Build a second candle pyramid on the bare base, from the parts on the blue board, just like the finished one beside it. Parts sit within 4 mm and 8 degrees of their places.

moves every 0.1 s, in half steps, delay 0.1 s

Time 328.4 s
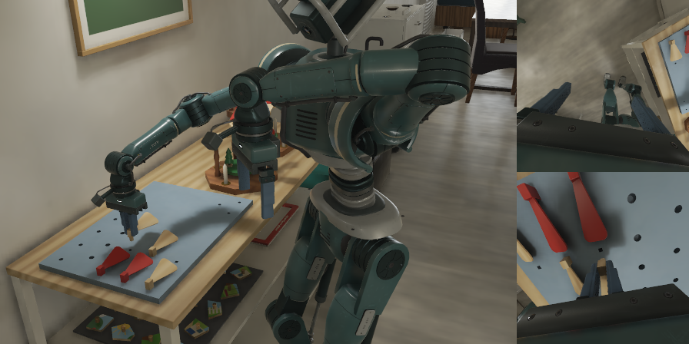C526 R407698573502600499414502551013e453626629 L497620464500600500464500593110e564551433

R548462593502554498500
R548462593502556498500
R546462593502554498500
R546464591502552498500
R538470576502544498500
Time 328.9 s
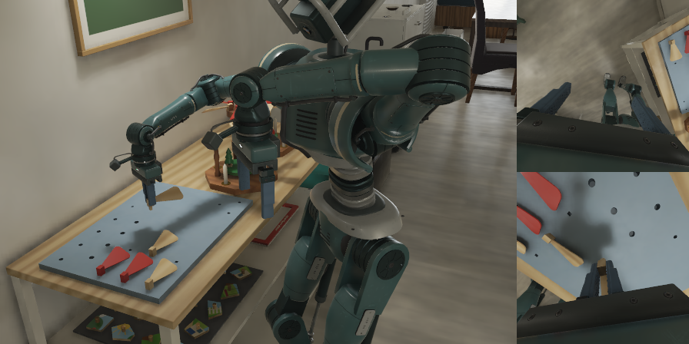C526 R418687597502600498447503585013e465618654 L498620464500600500464500593110e564551433

R529478557500532498500
R516488530500518500500
hold
hold
hold
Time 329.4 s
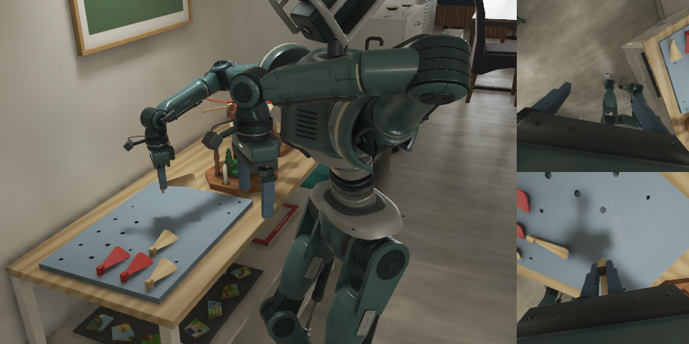C526 R425682609502600498470503595013e474611664 L498620464500600500464500593110e564551433

B497498500
B490492500
R500500502 B481483500
B473475500
B468471500
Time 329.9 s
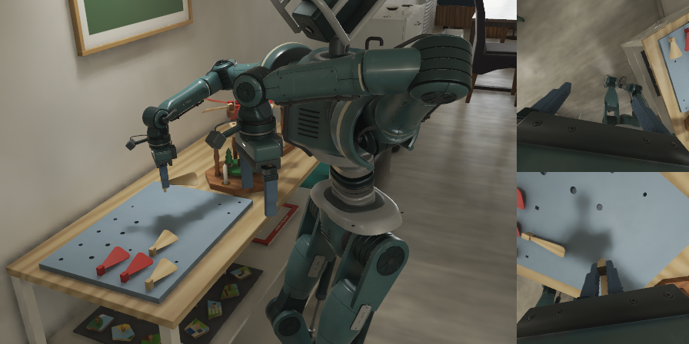C526 R427682613502600498469502595013e476611668 L500620468500600500464500593110e566551437

B466470500
B469473500
B475478500
B484486499
hold
